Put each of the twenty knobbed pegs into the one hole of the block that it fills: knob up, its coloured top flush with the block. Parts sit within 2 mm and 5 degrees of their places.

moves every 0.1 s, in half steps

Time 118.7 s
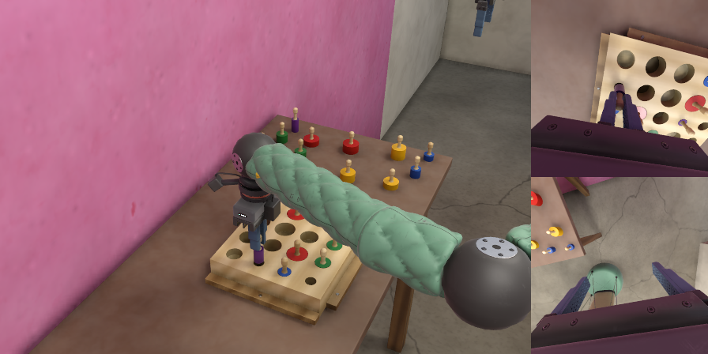C534 R645655658500600500547500588110e760631702 L492706495500600500547500588012e571637396

L501504499
L501512499
L503520500
L503524500
L503526500
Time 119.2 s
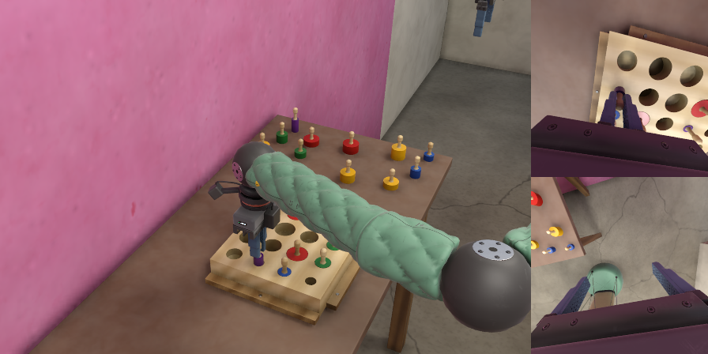C534 R645655658500600500547500588110e760631702 L492712495500600500547500588012e571638396

L503526500
L503516500
L503508500
hold
L503498500
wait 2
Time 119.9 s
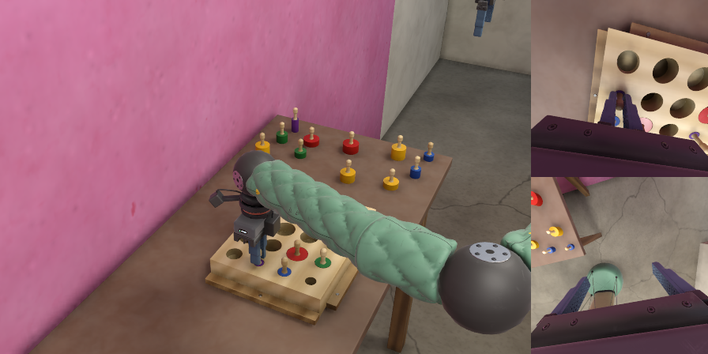C534 R645655658500600500547500588110e760631702 L492716495500600500547500588012e571640396

L503498500500500500521
hold
hold
hold
L504484501
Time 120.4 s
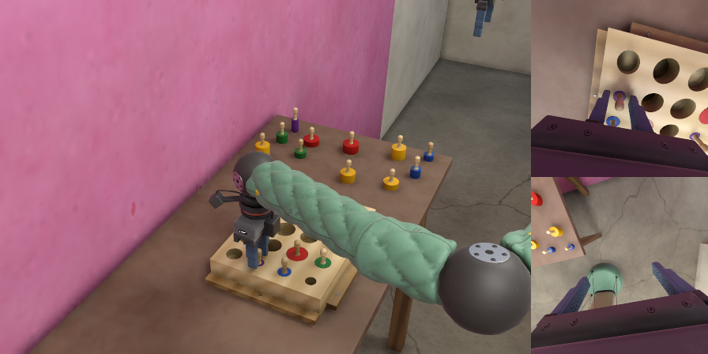C534 R645655658500600500547500588110e760631702 L492716494500600500547500588033e571640396

L503464500
L503442508e492478517
L502426524
L497430551
L495460579
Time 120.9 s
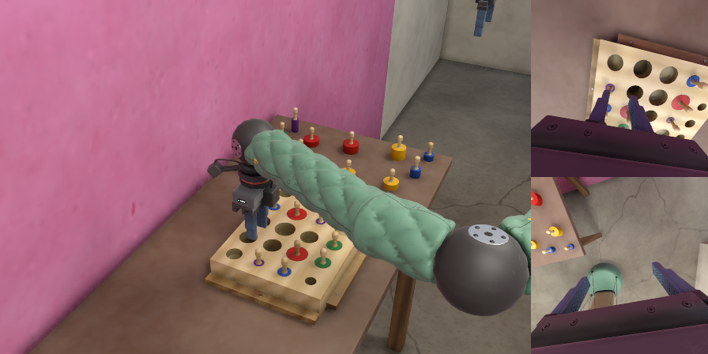C534 R646655658500600500547500588110e760631702 L492701503500600500547500588033e569635400

L495482599
L492494605e455478596
L493498606e457478603
L495500605e461486602
L495500605e462492606
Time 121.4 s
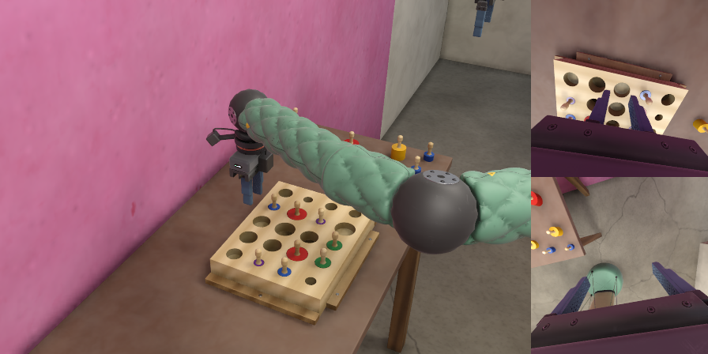C534 R645655658500600500547500588110e760631702 L489701531500600500547500588033e559629423

L495502605e466496608
L495506608e469500613
L493508603e472504616
L495510605e476508617
L493510603e482514615
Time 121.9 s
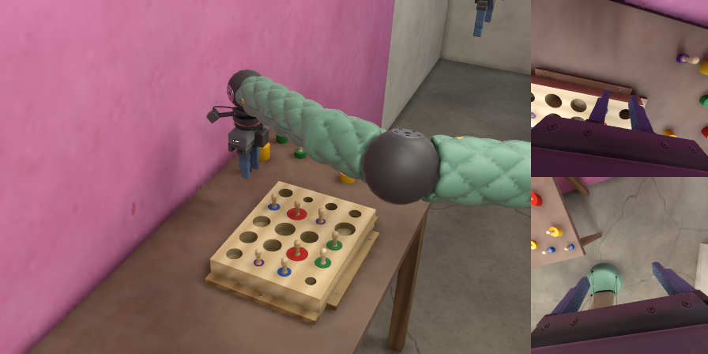C534 R645655658500600500547500588110e760631702 L487704561501600500547500588033e552628450

L493510603e485516620
L493512603e491518623
L495514602
L493520600
L493524589
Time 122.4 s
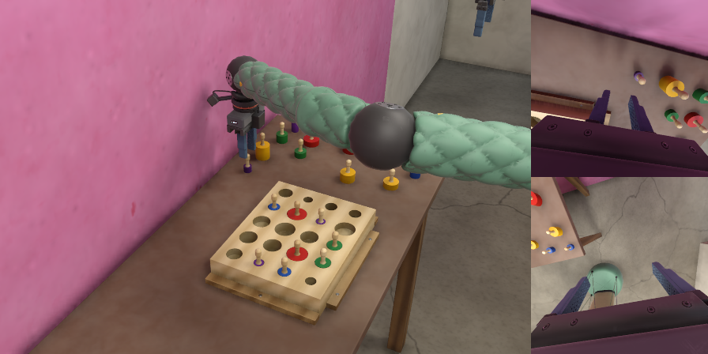C534 R646655658500600500547500588110e760631702 L485709590501600500547500588033e550632479

L495528574
L497526548e507530581
L500522525
L500512508
L500504500
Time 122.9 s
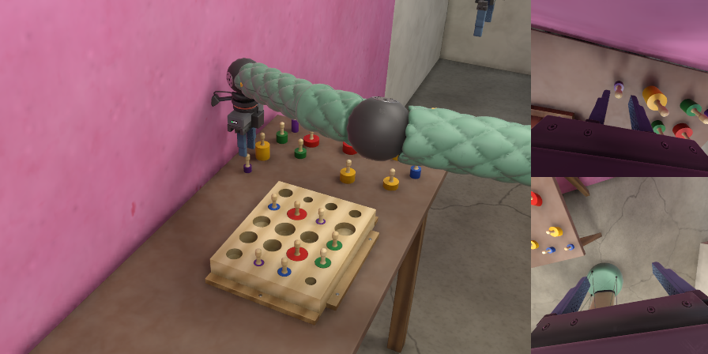C534 R646655658500600500547500588110e760631702 L484716600500600500547500588033e551636493

hold
hold
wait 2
L501498496
L499498493
L499498493
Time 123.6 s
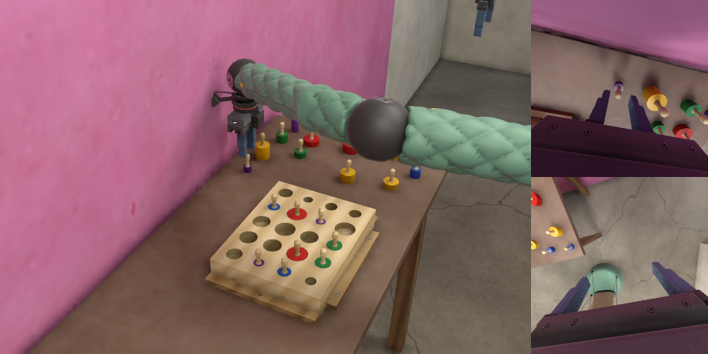C534 R646655658500600500547500588110e760631702 L484716600500600500547500588033e551637493

L500498494
hold
hold
L500500497
L501518499
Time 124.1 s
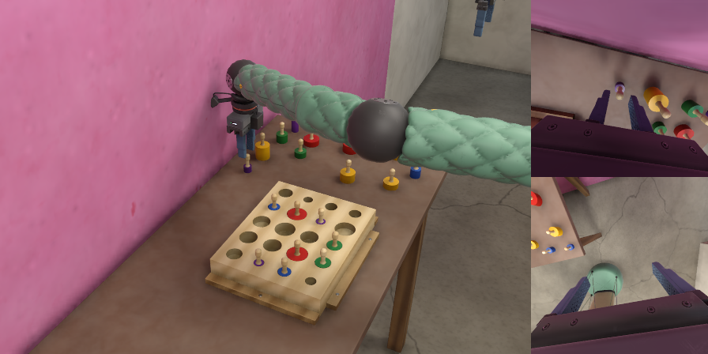C534 R646655658500600500547500588110e760631702 L484717599500600500547500588033e551637493

L503534497
L503538497
L500528497
L500514497
hold
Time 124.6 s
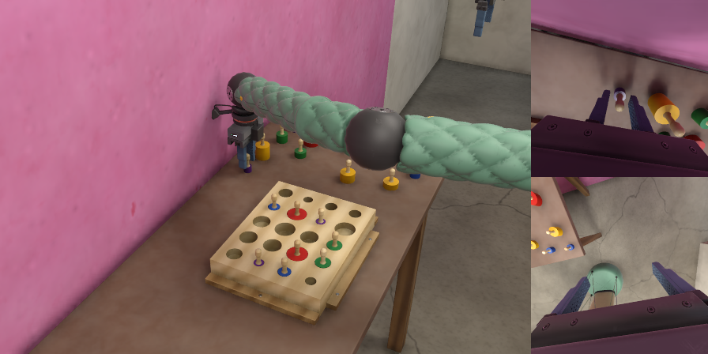C534 R646655658500600500547500588110e760631702 L484725599500600500547500588033e551642494

hold
L501496499500500500466
hold
hold
hold
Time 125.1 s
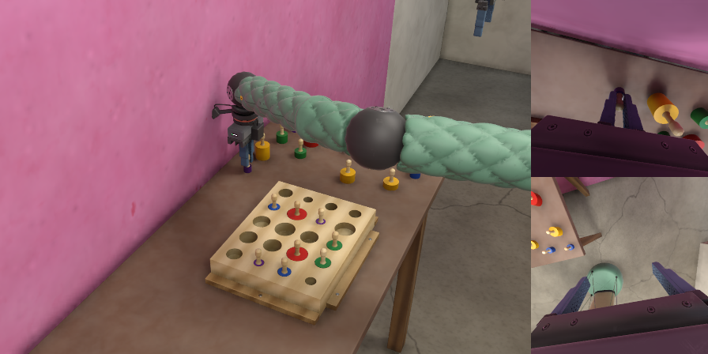C534 R646655658500600500547500588110e760631702 L484725599500600500547500588013e551642494

L503488494
L507472490e503494508
L515456476e501478487
L532444456
L546444436
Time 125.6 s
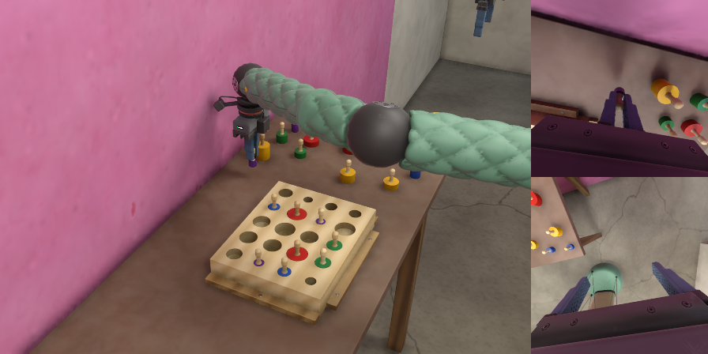C534 R646655658500600500547500588110e760631702 L489715593499600500547500588013e550635486

L555450422
L562460415e501476411
L565466415e505478412
L566472413e508488409
L568476412e511492412
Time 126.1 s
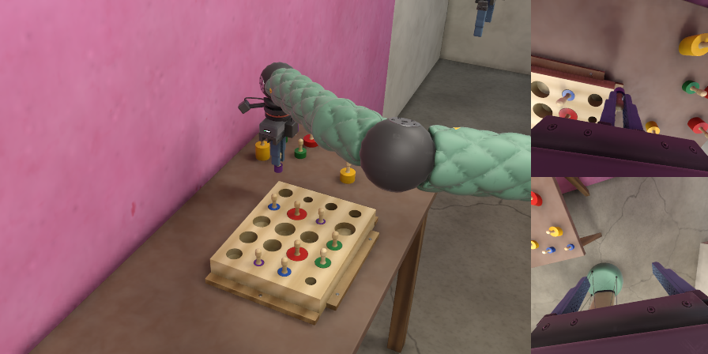C534 R646655658500600500547500588110e760631702 L506706570499600500547500588013e551626456

L566484411e514496415
L568492409e517504412
L558506422e514512429
L545520440e510516450
L530528462e503518477
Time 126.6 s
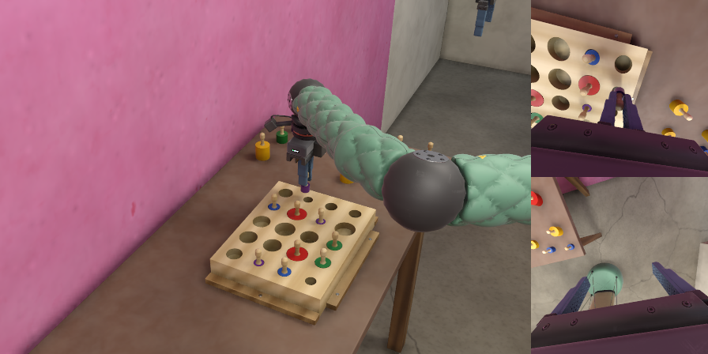C534 R646655658500600500547500588110e760631702 L520707550500600500547500588013e556627432

L514526483e499514496
L506516494
L504504499
hold
hold
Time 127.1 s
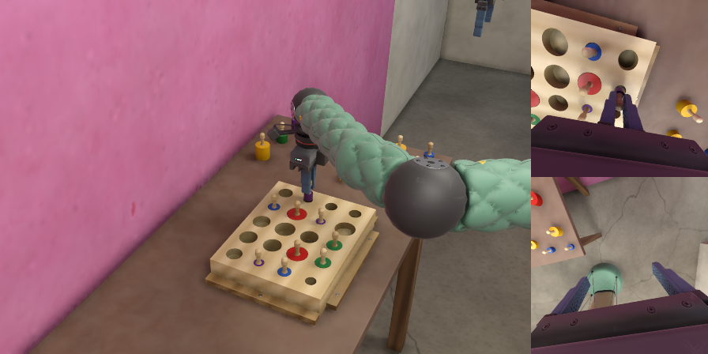C534 R645655658500600500547500588110e760631702 L522711549500600500547500588013e557628430

hold
L500498500
hold
L500498503
L501498504
hold
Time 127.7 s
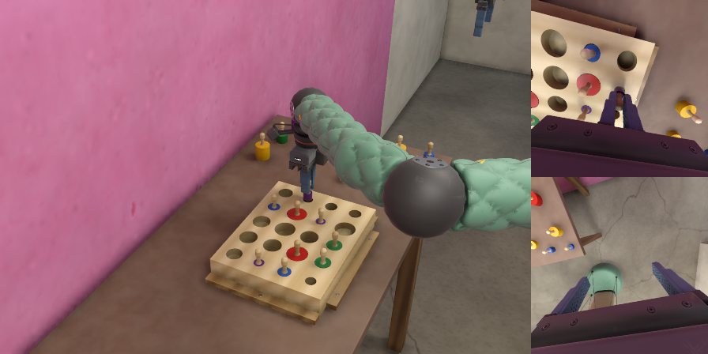C534 R645655658500600500547500588110e760631702 L521711550500600500547500588013e556628431

hold
hold
L503496497
L503498497
L503502497
L501508499
